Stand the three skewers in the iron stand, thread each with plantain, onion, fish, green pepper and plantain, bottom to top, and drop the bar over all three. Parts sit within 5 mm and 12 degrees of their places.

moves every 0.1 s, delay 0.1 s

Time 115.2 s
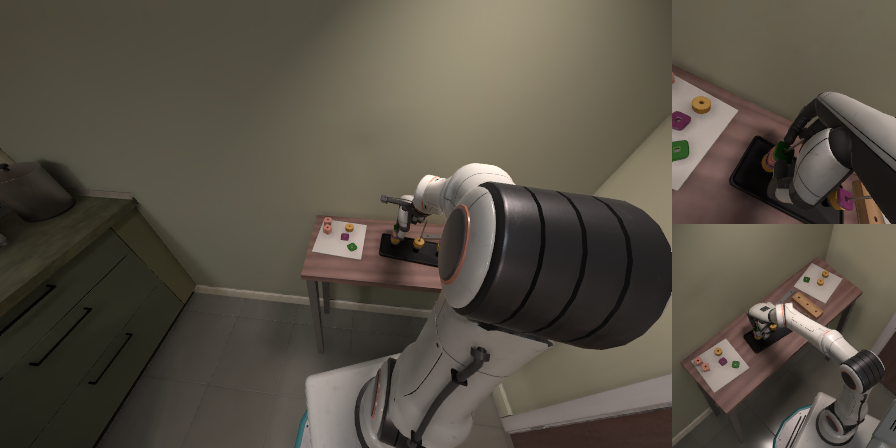C544 R559647396491600500523502597017t524540654i524595656m509564589r485561579l469559572e535534275

R498467501500498500500t499495500m500499508r501496506l501496505
R493463503500497500500t500499500i500501501m500500509r500498508l501498506
R480474512500492500500m500500508r500500505l501500505
R467495519500486500500r500500506l501500505
R460511523500483500500m500500503r500500503
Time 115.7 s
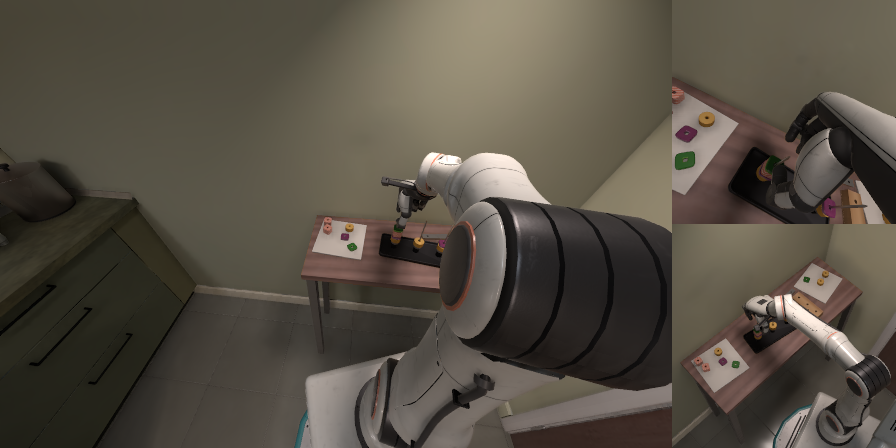C543 R555632399492600500517502598027t523533655i524601657m509562602r486558589l469556581e534534271

R460519523501483501500r500500503l500500502
R462525522501484501500r500500502l500500501
R464529521501484501500
R465531519502485501500
R467532518502487502500
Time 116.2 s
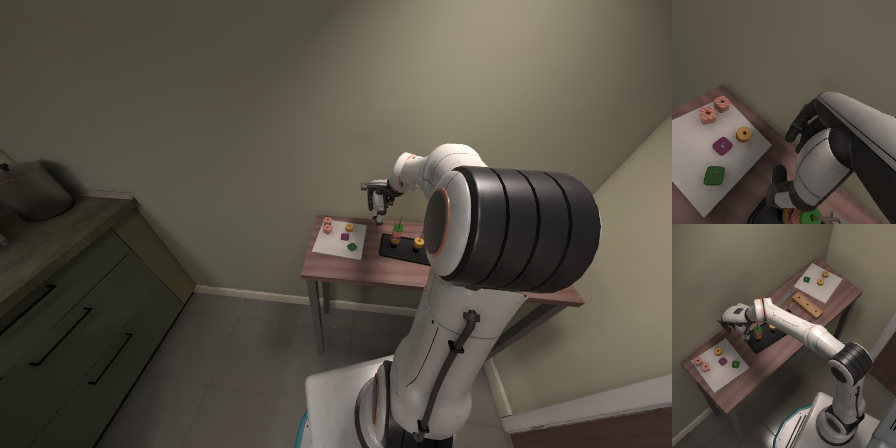C544 R534642410493600496486503599027t523533655i524601657m509562605r486557594l470555584e536536287

R469534517502487502500
R471535517502488501500
R477530513502491501500
R483523509501493501500
R492512504
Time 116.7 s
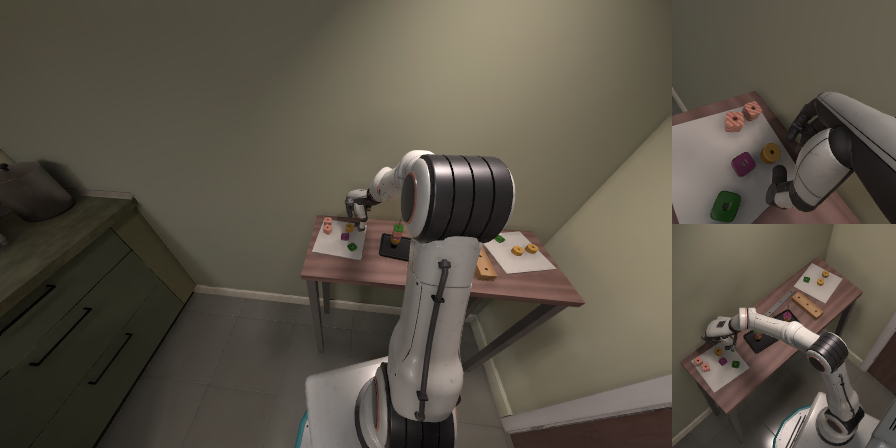C544 R518660419493600496464501593027t523533655i524601657m509562605r486557594l470555584e535542304

R497504500501499501500
hold
hold
R500507500
R500515500
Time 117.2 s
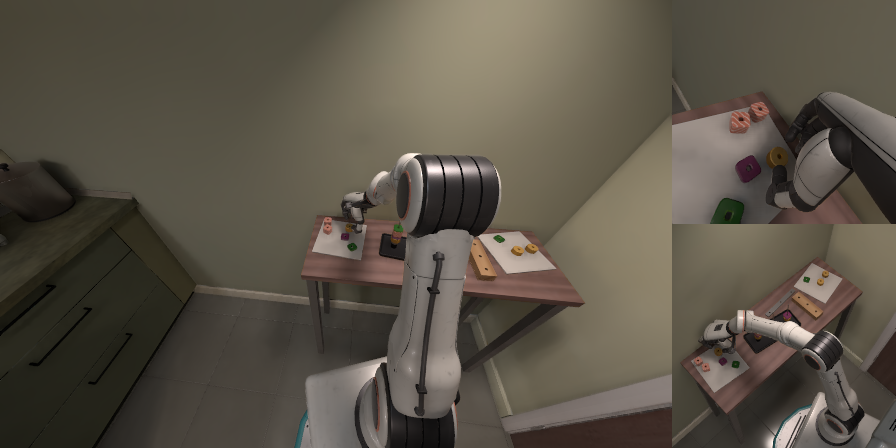C544 R516663421493600497461500592027t523533655i524601657m509562605r486557594l470555584e535543307

R500516499
R501511499
R501505499
hold
hold
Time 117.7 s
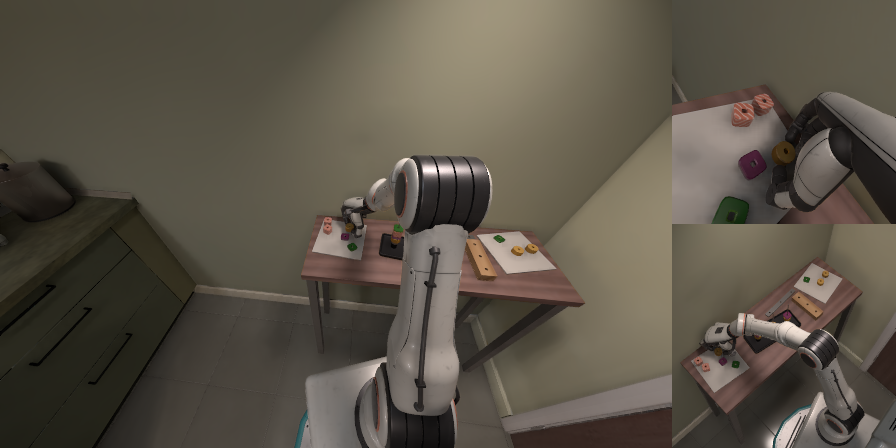C544 R516670421493600496461500592027t523533655i524601657m509562605r486557594l470555584e535545311

hold
R500499499
hold
R500498499
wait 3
Rt500504500i500497500
Rt501510500i501491500
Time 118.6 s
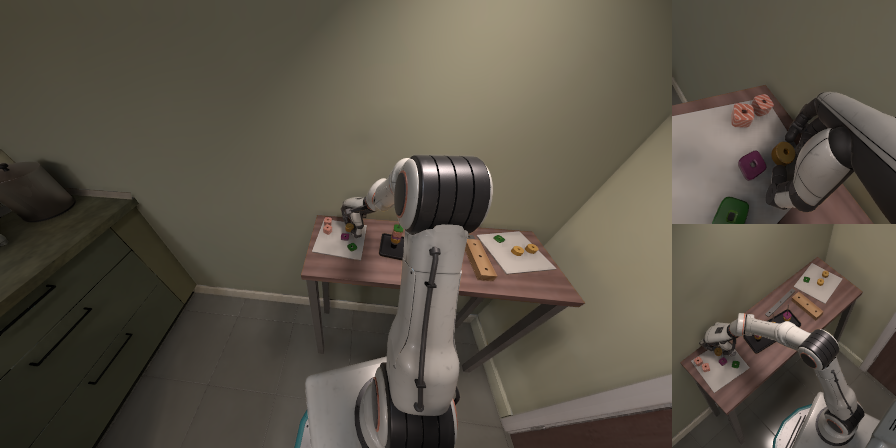C544 R516669421493600497461500592027t523533655i524601657m509562605r486557594l470555584e535545310

Rt500502500i500499500
Rt500502499i500498499m500500498r500500498l501500499
Rt500504498i500497498m500499495r500500496l501501496
Ri501495498r500500496
Rm500500495r500500496l501501496
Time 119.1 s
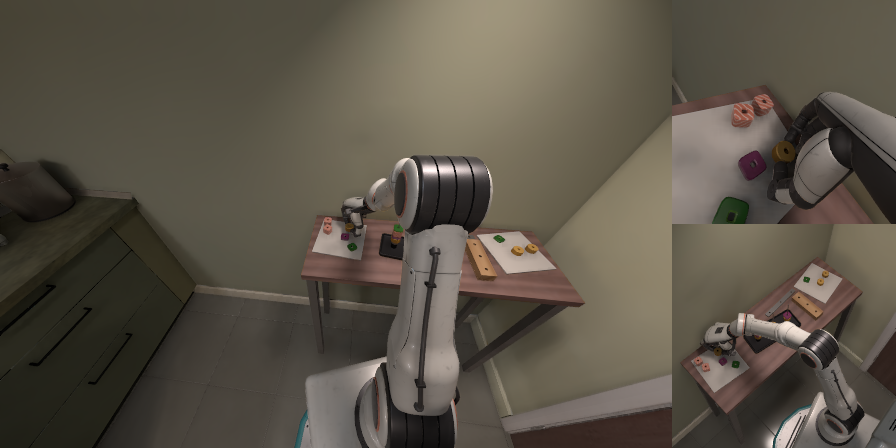C544 R516669421493600497461500592017t524540654i524595656m509562603r486557592l470556583e535545310

Rt501503499i501496499m500500495r500500496l501501497
R500498499m500500496r500500496l501501497
R501493499t500504499m500500496r500501496l500501497
R502487498500501500500t500504499i500496499m500500496r500501496l500500497
R508479494500503500500m500500496r499501496l500501497
